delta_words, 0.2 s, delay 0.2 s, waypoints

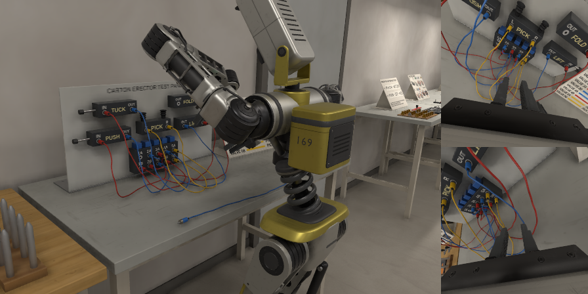R 46 409 1442, -75 62 25, 61 49 61, 28. L -72 259 1303, -49 71 50, 53 -22 82, 24. Base. Camera 526, 1 27 96, 100 -2 0

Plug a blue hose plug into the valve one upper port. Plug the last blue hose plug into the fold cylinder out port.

R right 41 down 9 away 30 tipaway 3 cw 14 tipright 3 L right 8 down 23 near 52 tipnear 5 ccw 13 tipright 5 close 1 B501500500
